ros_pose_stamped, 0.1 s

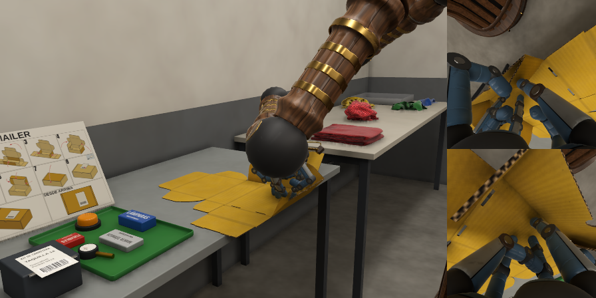R 496 -39 810, 1 21 -98, -1 98 21, 0, tips 0 33 124, 32 6 189, -1 35 190, -30 4 189. L 433 80 850, 0 -21 -98, 0 98 -21, 15, tips 0 0 179, 34 0 132, 0 -34 132, -35 0 132. Base. Camera -123 1105 1255, 59 -77 -23, -80 -60 -2
right_pose: {position: {x: 0.4963, y: -0.0395, z: 0.8105}, orientation: {x: -0.002, y: 0.994, z: 0.105, w: 0.003}}
right_gripper: {position: 0.0000}
right_thumb: {thumb_x: 0.0000, thumb_y: 0.0330, thumb_z: 0.1237}
right_index: {index_x: 0.0318, index_y: 0.0059, index_z: 0.1891}
right_middle: {middle_x: -0.0007, middle_y: 0.0352, middle_z: 0.1901}
right_ring: {ring_x: -0.0301, ring_y: 0.0040, ring_z: 0.1894}
left_pose: {position: {x: 0.4329, y: 0.0800, z: 0.8497}, orientation: {x: 0.000, y: 0.995, z: -0.104, w: 0.002}}
left_gripper: {position: 0.0149}
left_thumb: {thumb_x: 0.0000, thumb_y: 0.0001, thumb_z: 0.1788}
left_index: {index_x: 0.0340, index_y: 0.0000, index_z: 0.1319}
left_middle: {middle_x: 0.0000, middle_y: -0.0344, middle_z: 0.1318}
left_ring: {ring_x: -0.0346, ring_y: 0.0001, ring_z: 0.1318}
base: {forward: 0.0000, left: 0.0000, turn_left: 0.000}

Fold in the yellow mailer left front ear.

right_pose: {position: {x: 0.4947, y: -0.0388, z: 0.7995}, orientation: {x: -0.002, y: 0.995, z: 0.103, w: 0.000}}
right_thumb: {thumb_x: 0.0000, thumb_y: 0.0341, thumb_z: 0.1214}
right_index: {index_x: 0.0320, index_y: 0.0048, index_z: 0.1888}
right_middle: {middle_x: -0.0007, middle_y: 0.0322, middle_z: 0.1899}
right_ring: {ring_x: -0.0318, ring_y: 0.0032, ring_z: 0.1898}
left_pose: {position: {x: 0.4293, y: 0.0774, z: 0.8529}, orientation: {x: 0.000, y: 0.995, z: -0.105, w: 0.001}}
left_gripper: {position: 0.0145}
left_thumb: {thumb_x: 0.0000, thumb_y: -0.0008, thumb_z: 0.1784}
left_index: {index_x: 0.0341, index_y: 0.0001, index_z: 0.1318}
left_middle: {middle_x: 0.0000, middle_y: -0.0346, middle_z: 0.1326}
left_ring: {ring_x: -0.0347, ring_y: 0.0000, ring_z: 0.1317}
base: {forward: -0.0001, left: 0.0000, turn_left: 0.000}
